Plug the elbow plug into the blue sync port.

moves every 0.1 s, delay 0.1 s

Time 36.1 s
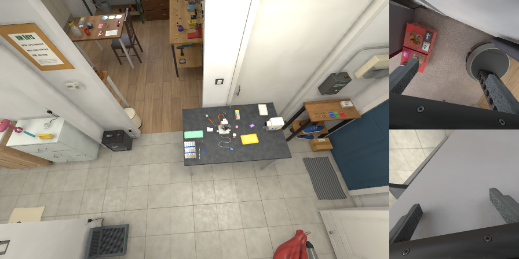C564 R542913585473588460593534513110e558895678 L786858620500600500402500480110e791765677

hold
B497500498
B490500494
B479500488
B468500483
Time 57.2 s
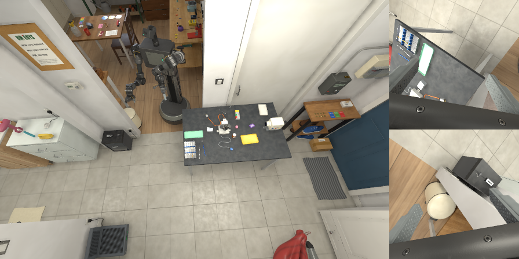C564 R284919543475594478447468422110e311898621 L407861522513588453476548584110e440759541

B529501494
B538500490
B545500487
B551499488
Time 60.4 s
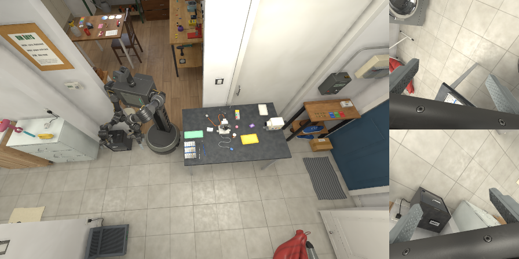C564 R242919402475594479447468422110e269898481 L365861381513588454476548584110e398759401

B546501529
B551501531
R500501498 B554502531
B558502535
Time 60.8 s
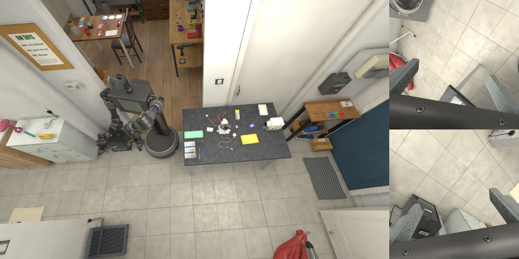C564 R246920374477595477452468418110e267898455 L370862362516588455470548582110e401759384

L502500500 B561503535
B565503535
B568503536
B571503536
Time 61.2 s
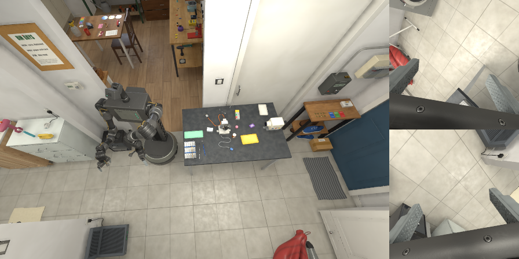C564 R254919339479594475461468414110e267898421 L379861339520588456462548579110e408759364

B572504537
B575504537
B576504536
B577503535
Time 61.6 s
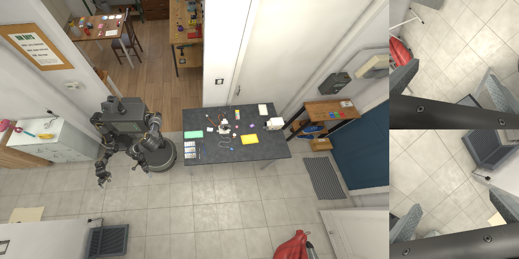C564 R268919299482595473471468410110e272898382 L392861313525588459454548574110e418759341

B577503535
B578503536
B577504537
B575503535
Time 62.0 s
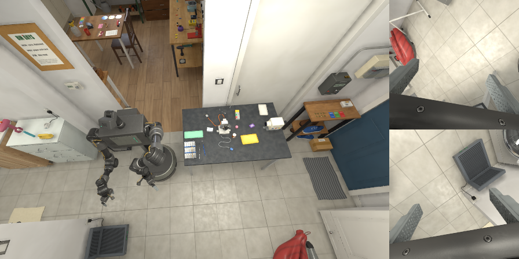C564 R286920259485595471481469407110e280898342 L407862286530588462446548569110e430759318

B576503534
B575503534
B571503534
B569503532
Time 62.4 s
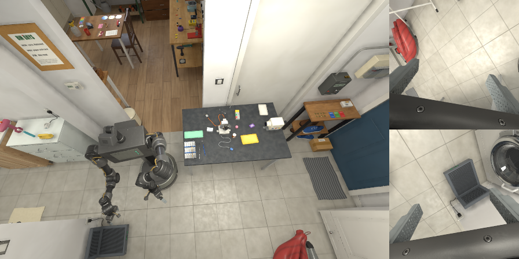C564 R307920223488595470490469406110e293898306 L425862263533588466439548563110e444759297

B568503531
B564502529
B561502527
L499500500 B557502527
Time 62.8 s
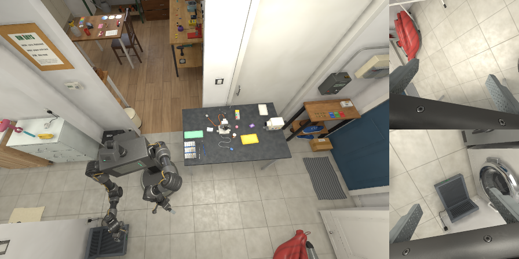C564 R328919194491595469499469405110e306898275 L442862244536588469433548557110e458759280

B554502526
B550502523
B545501520
B540501517
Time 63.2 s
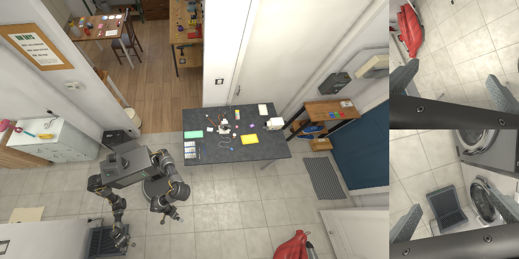C564 R347919172494595468506469405110e319898251 L457862231538588471429548552110e470759268

R498499501 B535501515
B531501514
R499499501 B526501510
B520501507
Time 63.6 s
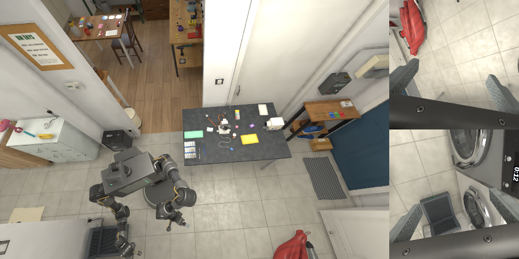C564 R359919160495595468511469406110e328898237 L467862224540588473427548549110e478759261

B514501504
B509501503
hold
hold
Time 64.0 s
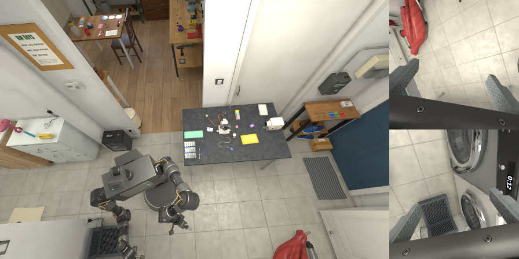C564 R362919155495595468511469406110e331898233 L469862220540588474427548548110e480759257

L499499501
hold
hold
hold
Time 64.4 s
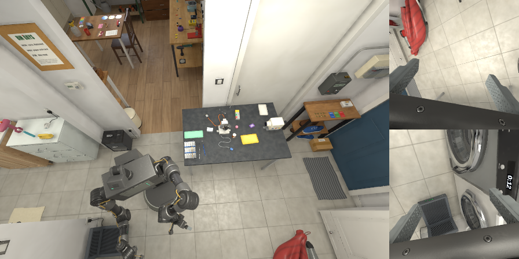C564 R362919156495595468511468406110e331898233 L469862221540588473427548548110e480759258

hold
hold
hold
B501500503
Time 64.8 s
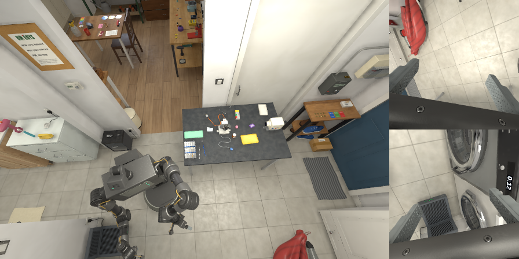C564 R362919156496595468511468406110e331898233 L469862221540588474426548548110e480759258

B503500514
B506500529
R502500500 B509500543
L503501501 B512501553
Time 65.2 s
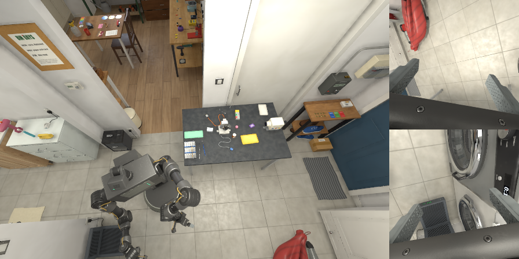C564 R376919154498595467519468407110e338898228 L477861227542588477423548542110e485759265

R503500500 B514501562
L502500501 B514501567
B515501571
R500499501 B515501571
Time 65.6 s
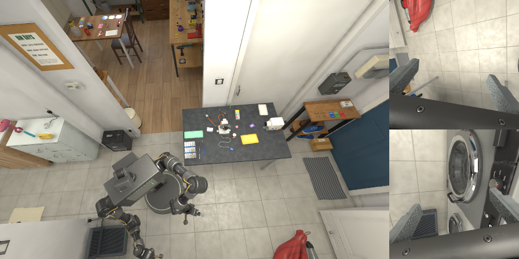C564 R411920153505595468537468413110e359898218 L495862245546588486416548526110e496759284

B514501567
B512501560
R499500500 B509501548
B507500536
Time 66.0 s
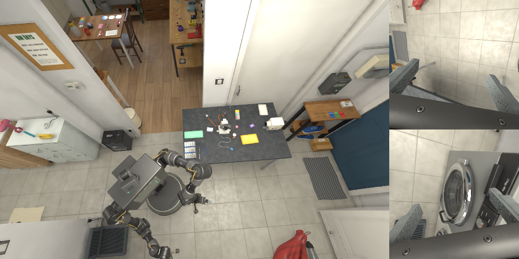C564 R441919159510595469552469421110e378898213 L508862264547588494413548511110e501759302

L497499499 B504500522
R497500499 B503500511
L498500498 B507500512
B517501522
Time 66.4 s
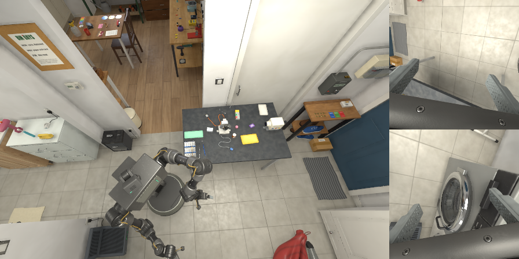C564 R448919160512595470555468423110e383898212 L510861269548588496413548506110e502759306

L503501500 B527501533
B537501539
R504501500 L505502501 B546502548
B553503559
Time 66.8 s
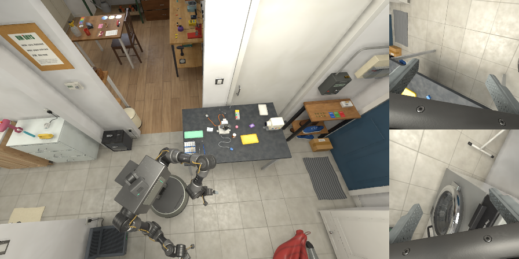C564 R478919163516595471565468431110e407898206 L525862278548588502412548495110e513759315

R502500501 B558503566
B563504571
L501501502 B566504576
B567504578
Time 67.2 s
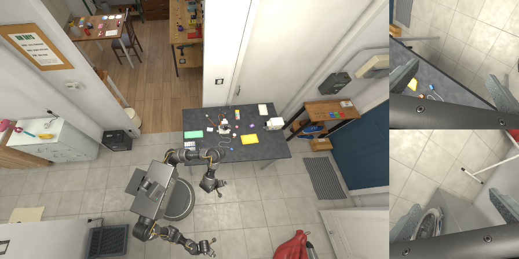C564 R528919175521595475578468446110e449898202 L549861297547588513416548477110e529758330

B566504577
B565504577
B562504574
B556504568
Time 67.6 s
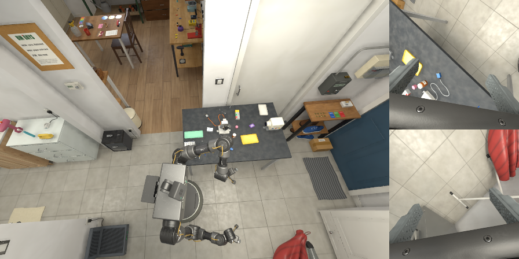C564 R576920198526595481588469465110e493898207 L570862322542588523423548458110e542759350

B550503561
B542502549
B535502539
R497499498 L497498498 B525501529
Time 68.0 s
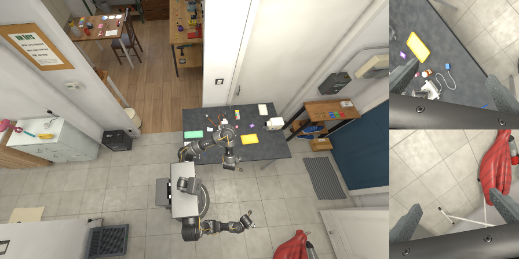C564 R606920221529595485593469480110e522898216 L580862343538588529430548446110e548759366

B514501516
R497499497 L498498497 B507501507
B512501508
B525501517
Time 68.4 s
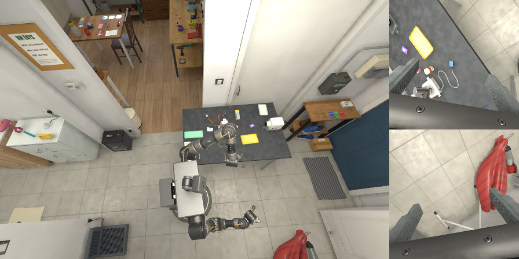C564 R612919226530594486593468483110e530898219 L582861347537588530433548444110e551759369

B540501523
R507503504 L508505506 B551501525
B557502528
B554501528
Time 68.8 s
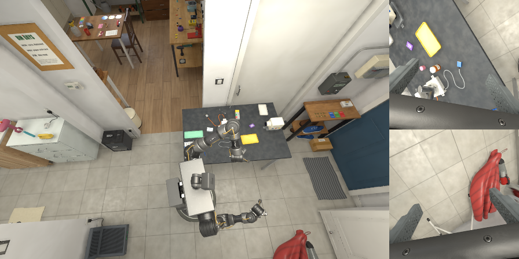C564 R637920243530595489594469491110e554898229 L596862361534588533437548438110e562759380

B545501522
B532500515
R495497498 L495497497 B516500507
L496498497
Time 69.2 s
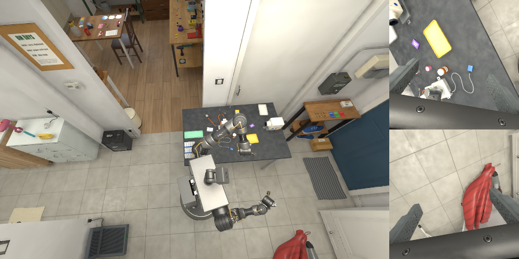C564 R652920255531595490595469496110e570898236 L606862371532588535440548435110e571759387

hold
hold
hold
hold
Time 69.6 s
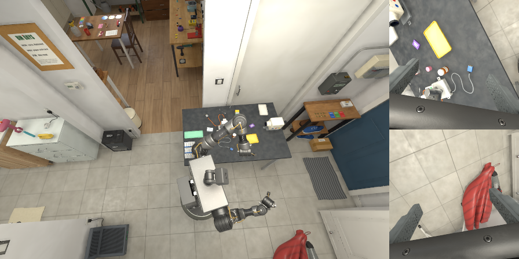C564 R651919253531595490595468495110e570898235 L605861369533588535441548436110e571759387

hold
hold
hold
hold
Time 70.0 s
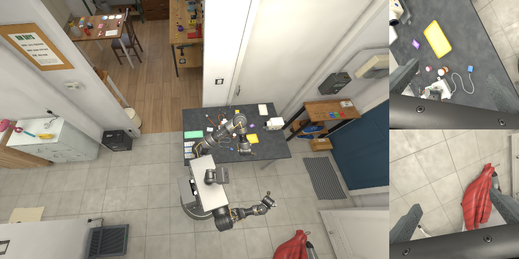C564 R651919254531595490595468496110e570898236 L605862370533588535441548435110e571759387

hold
B501500501
B507500503
B516500507
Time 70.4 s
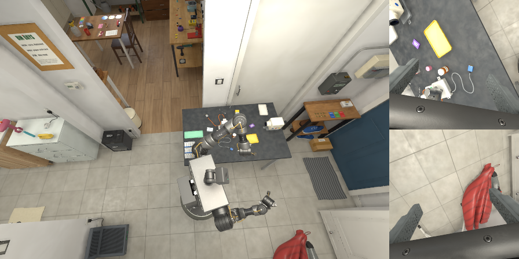C564 R652919255531594490595468496110e571898236 L605861371533588535441548435110e571759388

B526500510
B535500513
B543500517
B550501521
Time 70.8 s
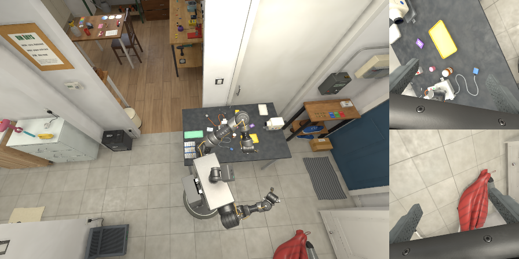C564 R667919266532594492595468500110e586898244 L615861379531588537444548433110e580759395

B556501525
R500500502 B562501527
B566502530
L501501502 B569502532
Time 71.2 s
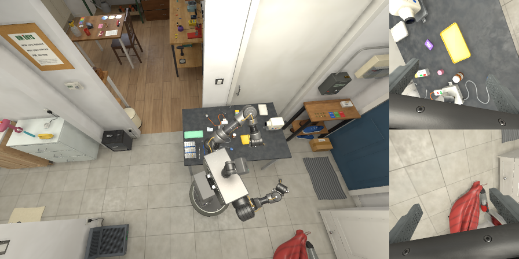C564 R692919288532595494595468508110e614898259 L631861396528588539450548428110e595759409

B572502532
B572502531
B571502533
B568502531
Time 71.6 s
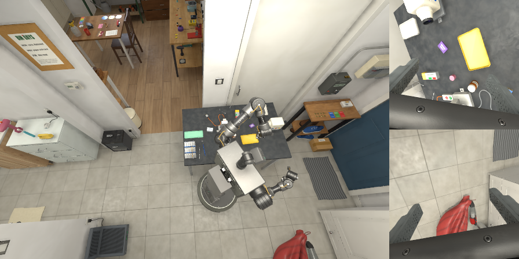C564 R720920316532595497593469517110e644898280 L649862419524588542456548424110e611759428

B565502530
B560502527
B554501524
B548501520
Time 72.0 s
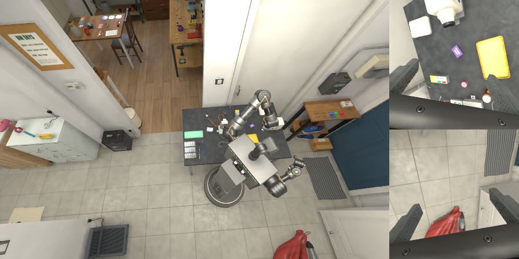C564 R741920343532595500592469525110e669898300 L661862439520588543463548420110e623759445

R499499498 L499499498 B540501518
B531501515
B521500509
R498498498 B512500504
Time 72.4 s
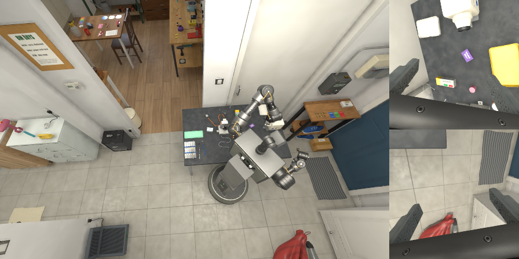C564 R751920357532595501591469528110e681898311 L668862450519588544466548419110e629759454

L498498497
hold
hold
hold
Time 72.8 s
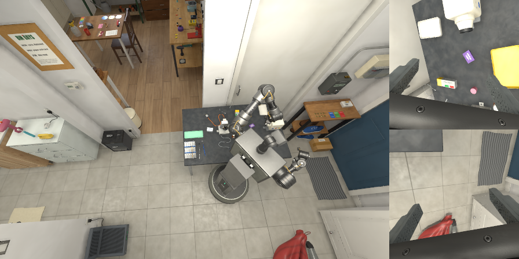C564 R752919357533595502590468528110e682898312 L668861450519588544466548419110e630759455

hold
hold
hold
hold
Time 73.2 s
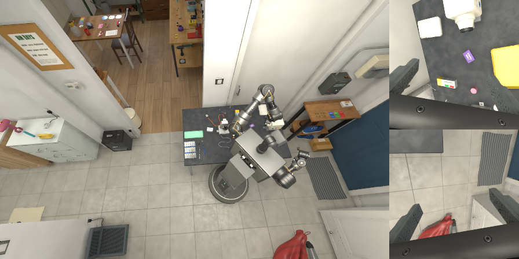C564 R752919358533595501590468529110e682898312 L668862450519588544467548419110e630759455

L493504509501495498460
L486510521502489497460
L478517533502484495460
L473521540502480494460
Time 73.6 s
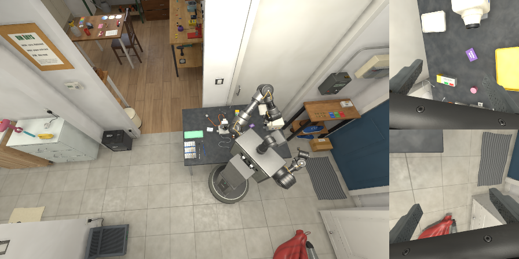C564 R752919358533595502590468529110e682898312 L663865458516586548480551416085e629762459

L470522544502477493462e486519524
L469522544502477493500e483519525
L469522543502477492500e480521526
L469522543501478492500e475522527
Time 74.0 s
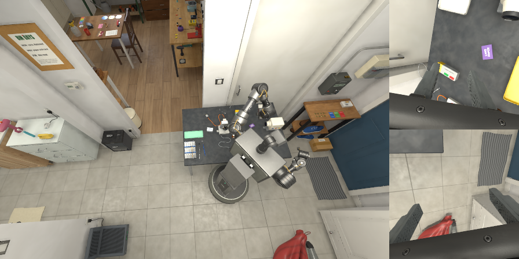C564 R752919358533595502590468529110e682898312 L651875477508584554514553416047e622771470

L470523543500478492500e469524528
L471523542500478491500e461531531
L470525542500478491500e456535531
L470525541499479491500e453537527
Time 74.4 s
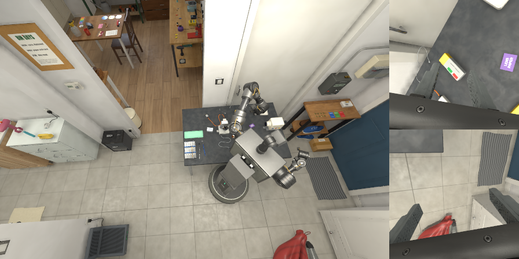C564 R752919358533595502590468529110e682898312 L639885495500583555546549426047e606784483

L471526540499479490500e450538523
L471527540498479490500e447540519
L473528539497480490500e448538513
L473530538497479489500e451539508
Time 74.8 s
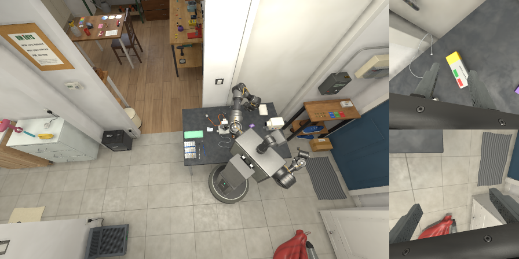C564 R752919358533595502590468529110e682898312 L627897512495586551573538443047e585799491

L474532538497479489500e457538504
L475532536497480489500e465531501
L476534535496481488500
L478536533495481488500
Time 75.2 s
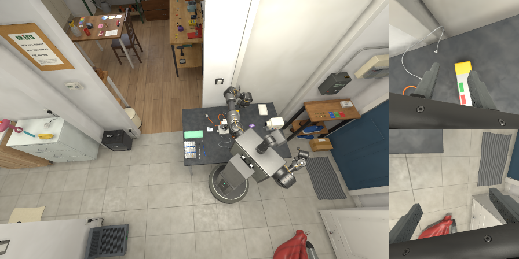C564 R752919358533595502590468529110e682898312 L616911528494589545591523467047e570813492

L479538533495481488500
L481540531495483488500
L483540529496486489500
L486538526497489491500
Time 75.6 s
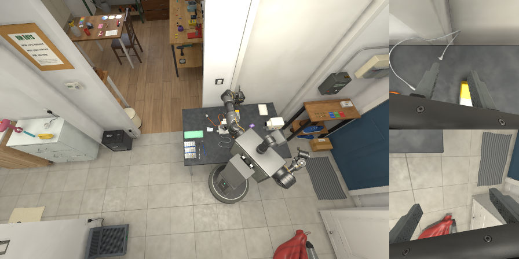C564 R752919358533595502590468529110e682898312 L607927541497593537599507490047e568823491

L489531520498493494500
L494521513498496496500
L499511506
hold
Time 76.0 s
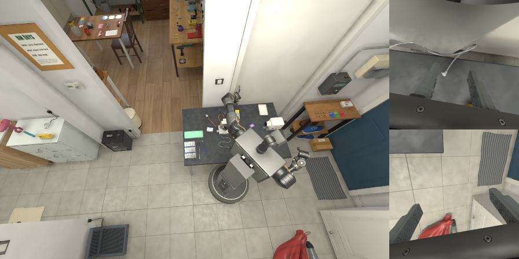C564 R752919358533595502590468529110e682898312 L603937548500594534600501498047e571831490

hold
hold
hold
hold
L502500500
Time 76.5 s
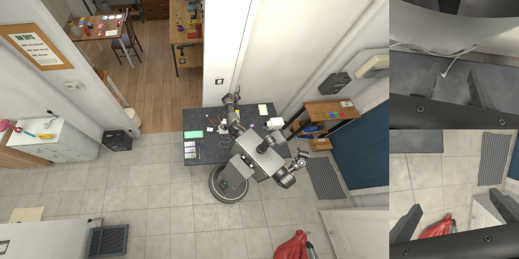C564 R752919358533595502590468529110e682898312 L603937548500594534600500498047e571831490

hold
hold
hold
L498505503502499500470
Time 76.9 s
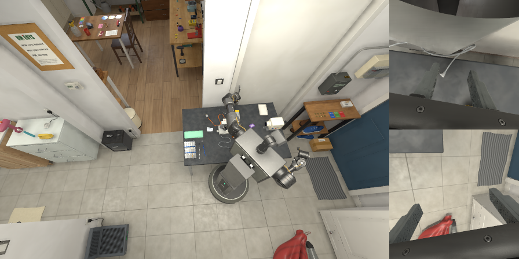C564 R752919358533595502590468529110e682898312 L604937548500594534600500498047e571831490

L497510506504498500500
L496513507505497500500
L496512507504497500500
L497512505503498500500
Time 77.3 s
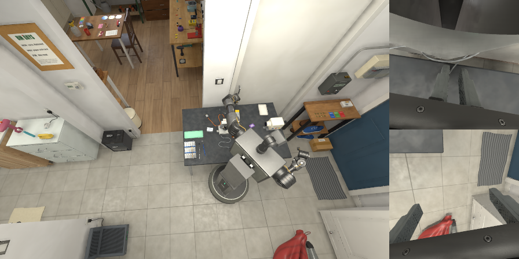C564 R752919358533595502590468529110e682898312 L602942551499592539600500502017e573835489

L499511503
L499511501
L501509500
L500506499
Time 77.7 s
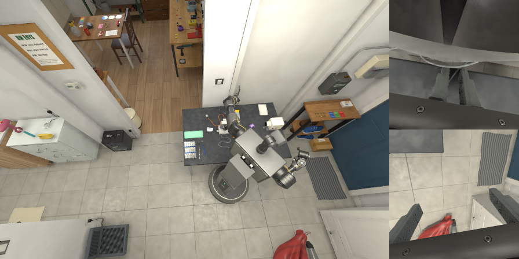C564 R752919358533595502590468529110e682898312 L602947551499591540600500502017e575840487

hold
hold
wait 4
L499499500
hold
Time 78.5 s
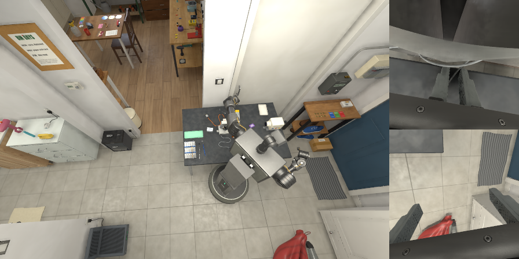C564 R752919358533595502590468529110e682898312 L602947551499591541600500502017e575840487

hold
hold
L501501500500500500484
hold
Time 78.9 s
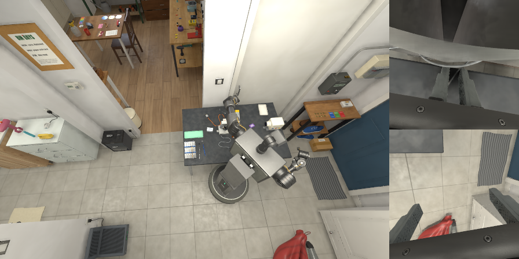C564 R752919358533595502590468529110e682898312 L602947551499591541600500502017e575840487

L500501500
hold
hold
hold
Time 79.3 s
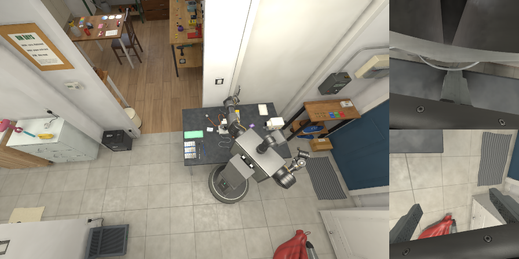C564 R752919358533595502590468529110e682898312 L602947551499591541600500502000e576840487

hold
L500499499
L500492496
L501485492
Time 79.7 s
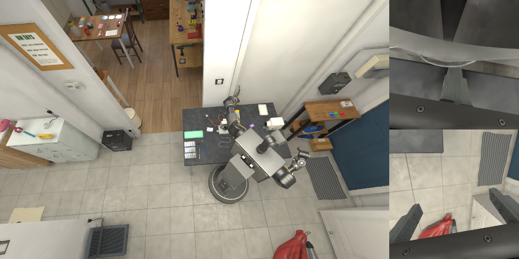C564 R752919358533595502590468529110e682898312 L602947551499591541600500502000e574839488

L501480486
L501480479
L502481472
L503484467
